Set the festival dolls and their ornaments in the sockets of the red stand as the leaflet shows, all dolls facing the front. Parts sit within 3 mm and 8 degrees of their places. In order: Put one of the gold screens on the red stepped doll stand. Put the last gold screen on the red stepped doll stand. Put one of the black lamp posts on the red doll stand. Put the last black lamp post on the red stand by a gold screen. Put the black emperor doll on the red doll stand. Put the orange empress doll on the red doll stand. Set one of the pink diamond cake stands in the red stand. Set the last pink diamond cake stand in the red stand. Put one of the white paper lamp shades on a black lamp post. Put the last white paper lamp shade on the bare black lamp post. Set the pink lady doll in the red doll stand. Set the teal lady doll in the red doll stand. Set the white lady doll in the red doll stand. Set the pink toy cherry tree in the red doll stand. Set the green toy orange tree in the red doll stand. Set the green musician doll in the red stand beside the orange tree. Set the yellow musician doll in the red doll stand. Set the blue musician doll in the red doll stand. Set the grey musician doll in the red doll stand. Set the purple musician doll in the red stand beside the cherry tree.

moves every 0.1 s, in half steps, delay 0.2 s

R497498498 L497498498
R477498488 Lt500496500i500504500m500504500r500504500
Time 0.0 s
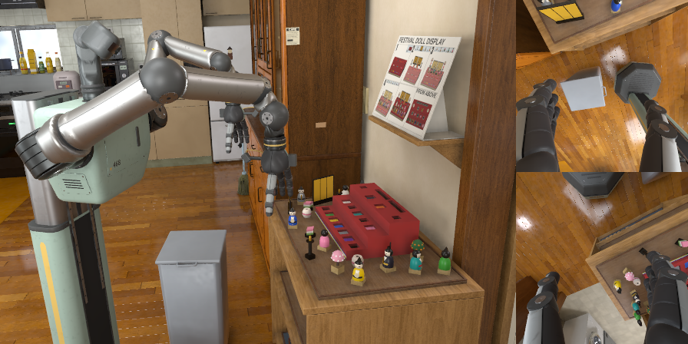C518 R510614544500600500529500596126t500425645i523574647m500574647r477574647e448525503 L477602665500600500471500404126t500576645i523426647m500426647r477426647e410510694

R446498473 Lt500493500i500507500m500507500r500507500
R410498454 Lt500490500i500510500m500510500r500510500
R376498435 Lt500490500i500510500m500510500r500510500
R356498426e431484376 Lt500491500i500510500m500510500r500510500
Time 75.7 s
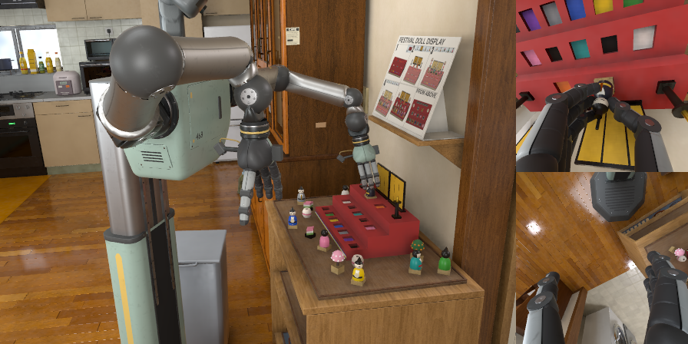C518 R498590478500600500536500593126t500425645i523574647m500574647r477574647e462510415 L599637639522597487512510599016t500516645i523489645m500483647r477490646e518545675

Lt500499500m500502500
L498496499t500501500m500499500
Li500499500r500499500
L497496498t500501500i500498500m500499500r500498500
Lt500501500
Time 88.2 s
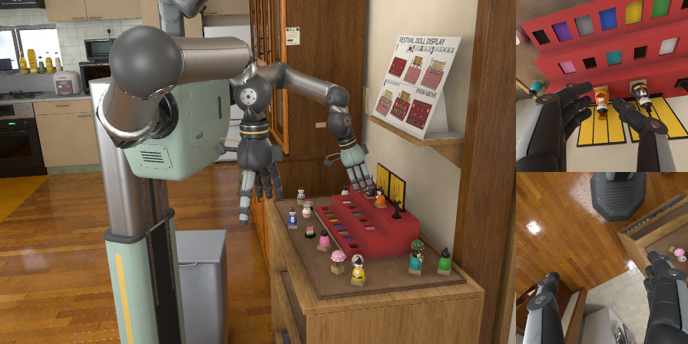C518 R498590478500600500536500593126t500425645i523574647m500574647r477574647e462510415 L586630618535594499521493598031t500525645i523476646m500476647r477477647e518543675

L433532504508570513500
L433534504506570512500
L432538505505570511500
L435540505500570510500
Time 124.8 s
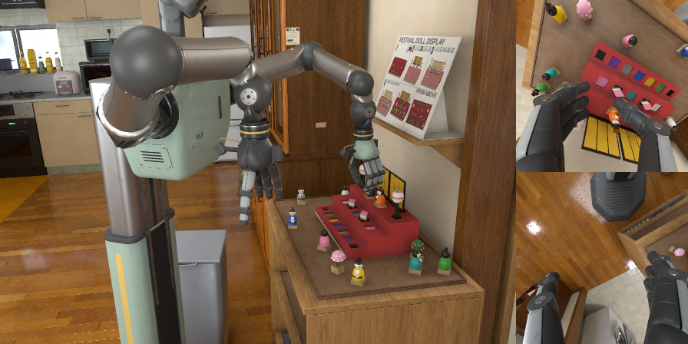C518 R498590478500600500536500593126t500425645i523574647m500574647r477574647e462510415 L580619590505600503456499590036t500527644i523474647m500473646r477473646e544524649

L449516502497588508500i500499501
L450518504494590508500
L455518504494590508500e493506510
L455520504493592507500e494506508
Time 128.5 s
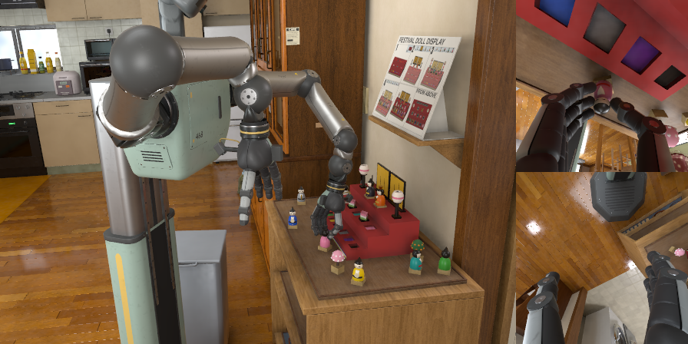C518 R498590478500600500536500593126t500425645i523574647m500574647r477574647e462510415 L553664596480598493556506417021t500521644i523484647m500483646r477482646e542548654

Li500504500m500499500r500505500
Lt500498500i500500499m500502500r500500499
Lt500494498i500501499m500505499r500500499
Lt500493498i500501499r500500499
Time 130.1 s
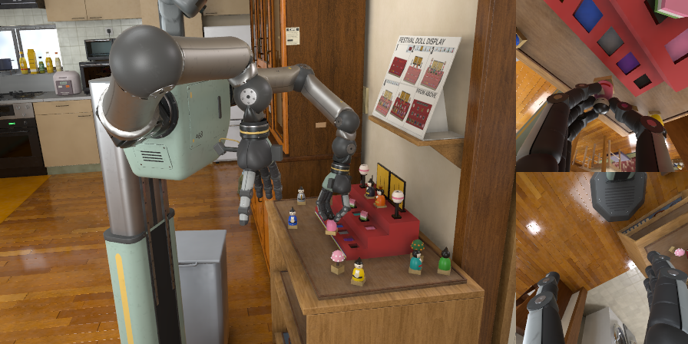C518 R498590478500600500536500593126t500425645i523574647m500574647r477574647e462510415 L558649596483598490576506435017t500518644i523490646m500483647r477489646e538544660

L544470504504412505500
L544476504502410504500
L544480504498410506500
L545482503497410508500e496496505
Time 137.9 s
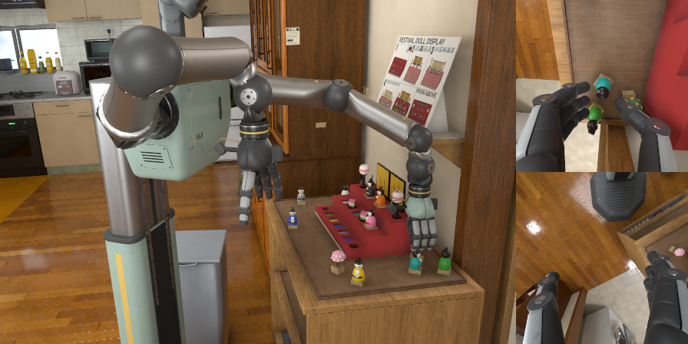C518 R498590478500600500536500593126t500425645i523574647m500574647r477574647e462510415 L614655555501600495492505600036t500528645i523474647m500474646r477474647e561552602

L498498503
hold
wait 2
L496508502499500502500
L496518502499498502500
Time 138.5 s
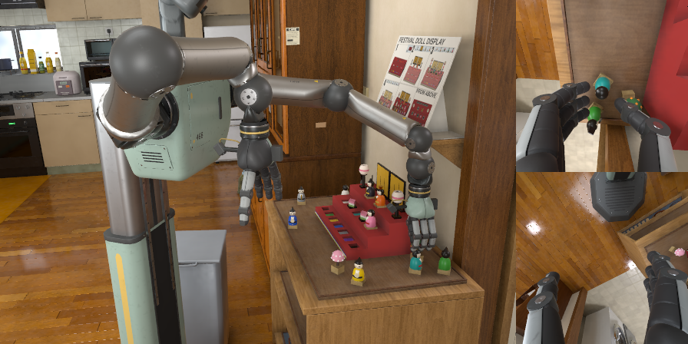C518 R498590478500600500536500593126t500425645i523574647m500574647r477574647e462510415 L614655555501600495492506600036t500528645i523474647m500474646r477474647e561552603

L496526502
L497530500t500499500i500502500m500502500r500502500
L497528500t500495500i500505500m500505500r500505500
L496520502
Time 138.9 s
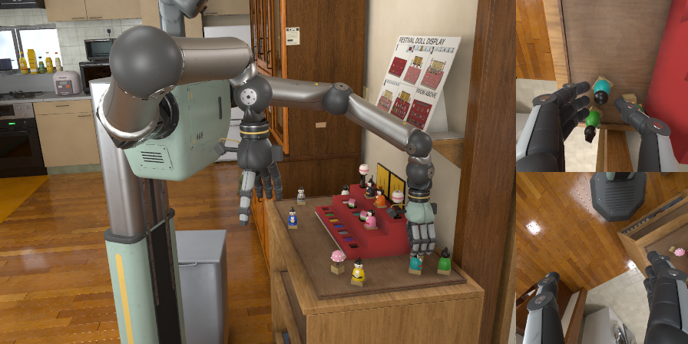C518 R498590478500600500536500593126t500425645i523574647m500574647r477574647e462510415 L613660555500600494491506599036t500528645i523474647m500474646r477474647e561554601

L496510502t500496500i500505500m500505500r500505500
L497504500t500496500i500505500m500505500r500505500
Lt500496500i500505500m500505500r500505500
Lt500496500i500505500m500505500r500505500
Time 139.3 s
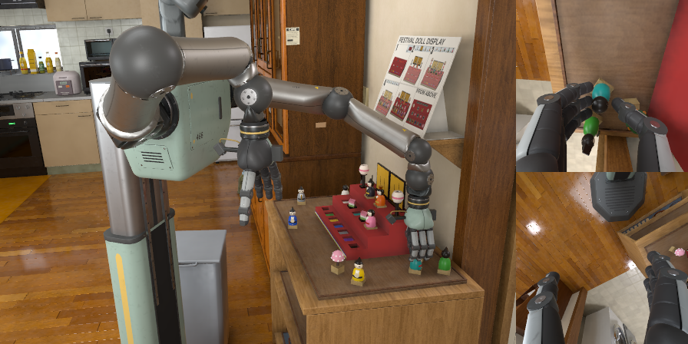C518 R498590478500600500536500593126t500425645i523574647m500574647r477574647e462510415 L613664555500600494491506599026t500523645i523479647m500479646r477479647e560557600

Lt500496500i500505500m500505500r500505500
Lt500496500i500505500m500505500r500505500
Lt500501500i500505500m500500499r500505500
Lt500499500i500501500m500501500r500501500
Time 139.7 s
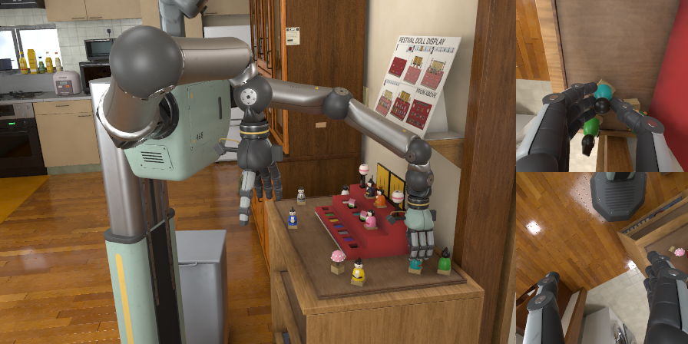C518 R498590478500600500536500593126t500425645i523574647m500574647r477574647e462510415 L613664555500600494491506599018t500520645i523485647m500484647r477485647e560558600

Lt500496499i500500499m500503499r500501499
Lt500493498i500501499m500505499r500501499
hold
Lt500494498m500506498r500501499
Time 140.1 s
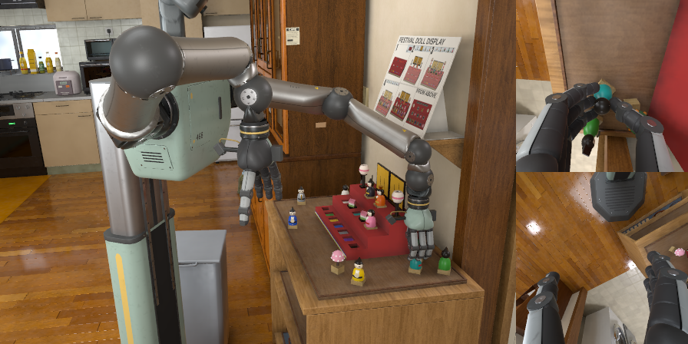C518 R498590478500600500536500593126t500425645i523574647m500574647r477574647e462510415 L613664555500600494491506599017t500519645i523488646m500484647r477488646e560558600

Li500502500m500507498
Lr500501500
L497496500
L497480500
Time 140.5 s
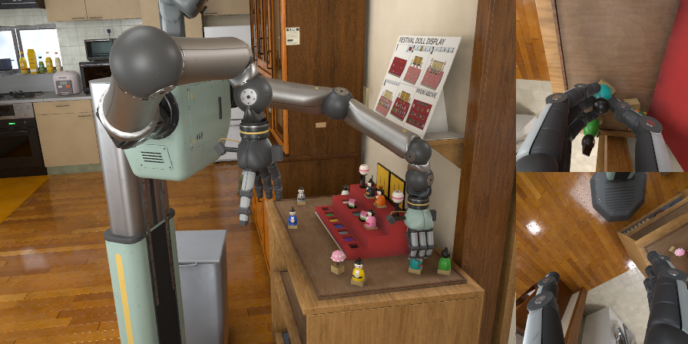C518 R498590478500600500536500593126t500425645i523574647m500574647r477574647e462510415 L613664555500600494491506599016t500517644i523489646m500483647r477490645e560558600

L496460502
L490444503
L480434503500504500500
L457424511500516500500
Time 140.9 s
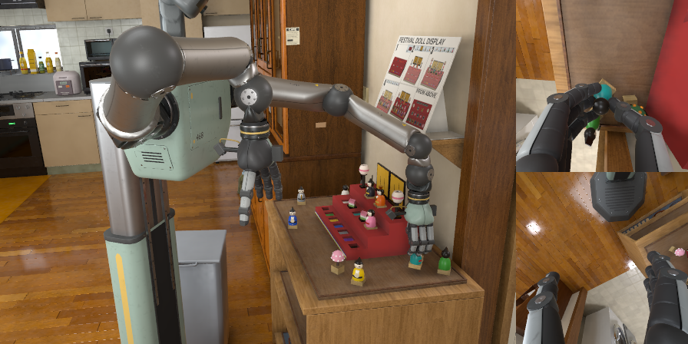C518 R498590477500600500536500593126t500425645i523574647m500574647r477574647e462510415 L613659555501600494491506599016t500517644i523490646m500483647r477490646e560555602

L434420524501530498500e493444574
L429426540501544496500e486442584
L433434552499556494500
L438442561501566496500
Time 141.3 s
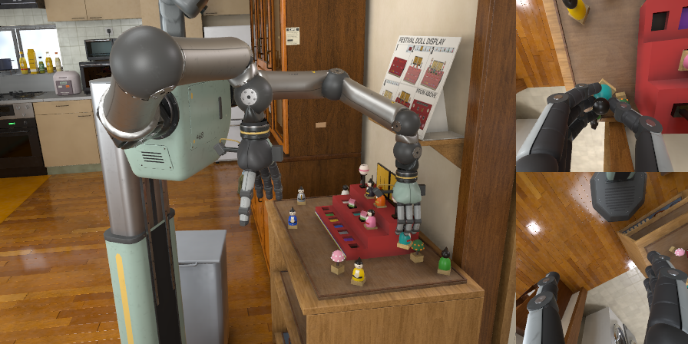C518 R498590478500600500536500593126t500425645i523574647m500574647r477574647e462510415 L603642559502600494508506600016t500517644i523490646m500483647r477490646e560545615

L445450566502570494500
L448456569502572494500
L452462569503572492500
L458466571503574492500
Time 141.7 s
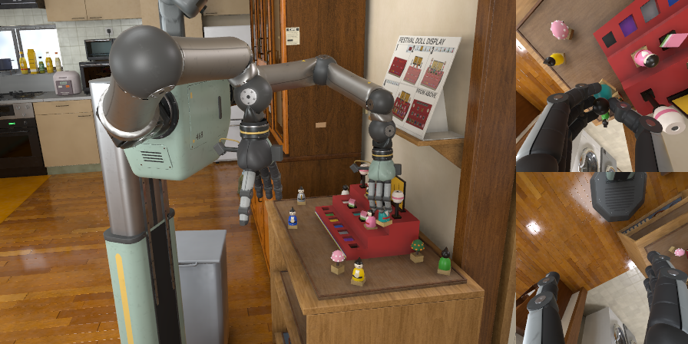C518 R498590478500600500536500593126t500425645i523574647m500574647r477574647e462510415 L590630572504600493556503583016t500517644i523490646m500483647r477490646e554535635

L460472572505576494500e452486566
L463476575506576492500
L468478575504576491500
L471484578506578492500
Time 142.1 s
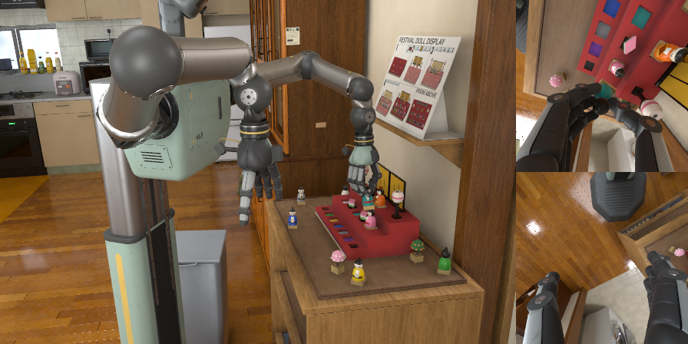C518 R498590478500600500536500593126t500425645i523574647m500574647r477574647e462510415 L582624589507600493592496540016t500517644i523490646m500483647r477490646e543532652

L475490578507580490500
L481498578507578490500
L487506579508578489500
L500518579510576490500
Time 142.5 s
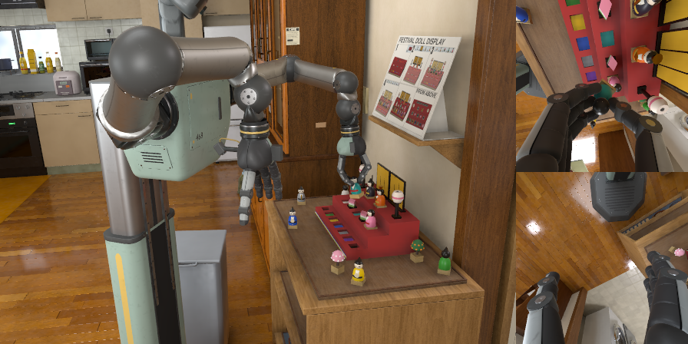C518 R498590478500600500536500593126t500425645i523574647m500574647r477574647e462510415 L576621606510599492598488481016t500517644i523490646m500483647r477490646e528536668

L510532574509572491500
L527546559507554493500
L535556540505534494500
L528560520502518497500
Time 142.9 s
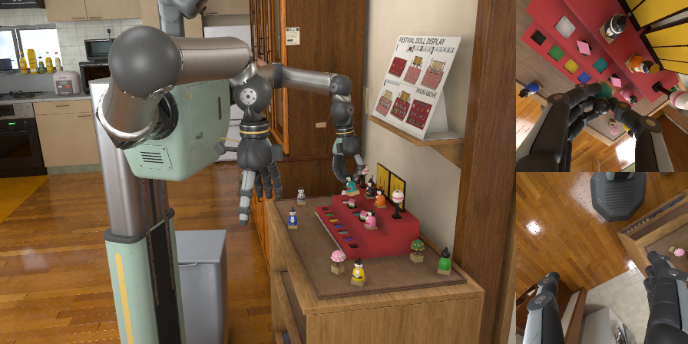C518 R498590478500600500536500593126t500425645i523574647m500574647r477574647e462510415 L578627623513599492573485433016t500517644i523490646m500483647r477490646e516542676

L513558507
L503544500
L497528500
L496512499
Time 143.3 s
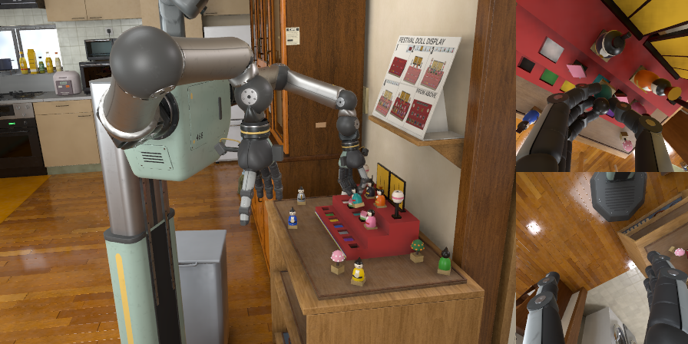C518 R499590478500600500536500593126t500425645i523574647m500574647r477574647e462510415 L583640627513599492564485425016t500517644i523490646m500483647r477490646e518543675

L497500498t500496499m500508498r500501500
hold
L497496498501500498500
hold
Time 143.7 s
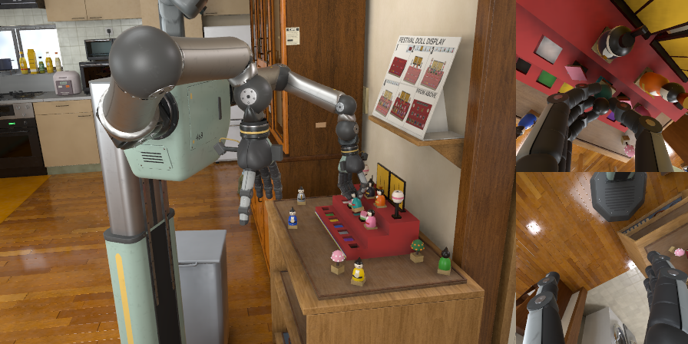C518 R498590478500600500536500593126t500425645i523574647m500574647r477574647e462510415 L583643627513599492564485425016t500517644i523490646m500484647r477490646e519544675

hold
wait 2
L498498499
L500498497
hold
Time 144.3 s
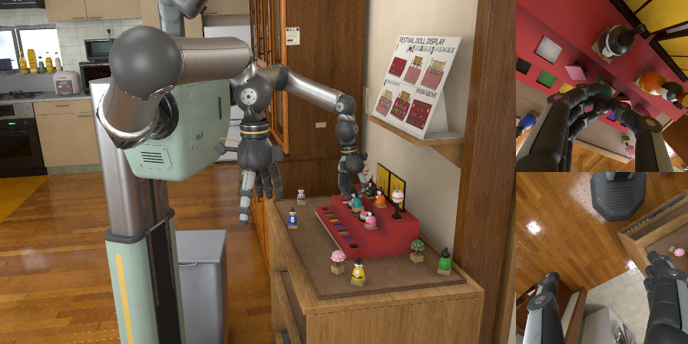C518 R498590478500600500536500593126t500425645i523574647m500574647r477574647e462510415 L583643627514599492564485425016t500518645i523490646m500484647r477491646e519544675

hold
L497496498
hold
L498498499
L499502502
L500506503500498503500
